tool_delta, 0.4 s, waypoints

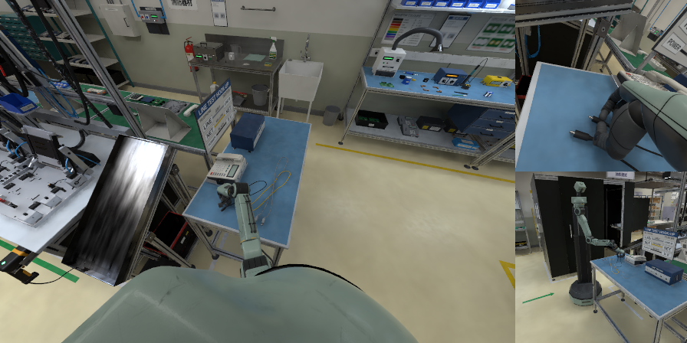R -193 871 511, -12 99 -8, -59 -1 81, 0, tips 22 44 128, 25 66 131, 8 53 79, -13 49 71. Base. Head 39 49. Camera 877, 0 76 65, 100 0 0

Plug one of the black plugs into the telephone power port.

R478477426498498517501t503520488i504479486m500501497r500502497
